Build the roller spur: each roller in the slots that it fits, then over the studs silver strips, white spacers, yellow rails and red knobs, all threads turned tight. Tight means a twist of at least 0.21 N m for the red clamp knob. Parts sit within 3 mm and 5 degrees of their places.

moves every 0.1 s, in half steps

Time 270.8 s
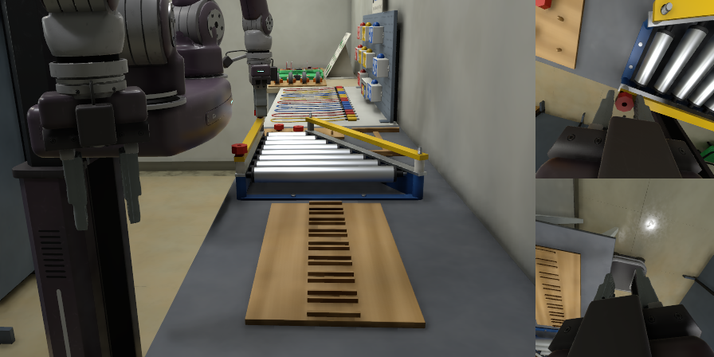C516 R457546375500600499405500468040e454430412 L493556596500600501521501402037e478437568

L500500500500390500500
L500500500500390500500
L500500500500392500500
L500498500500392500500
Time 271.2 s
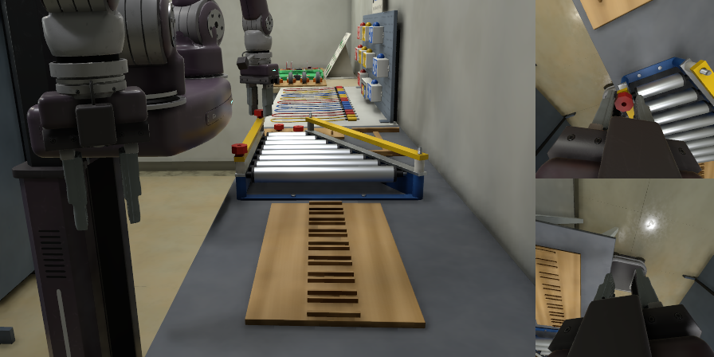C516 R457546375500600499405500468040e454430412 L493556596500600501585500448037e478437568

L500498500500390500500
L500500500500390498500
L500500498500390498500
L500498498500390500500
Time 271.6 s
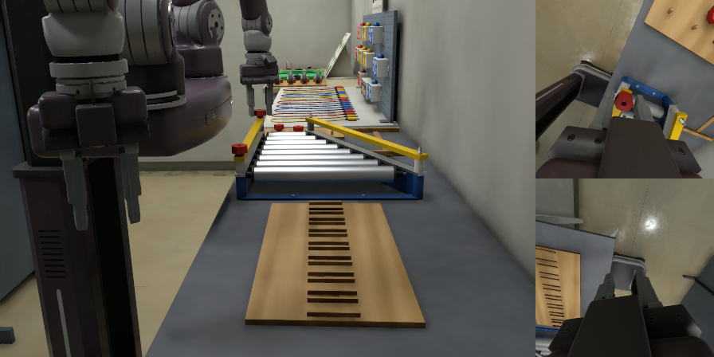C516 R457546375500600499405500468040e454430412 L493556596500600501596499527037e478437568

L500498500500390500500
L500500500500390500500
L500500500500390500500
L500500500500390500500
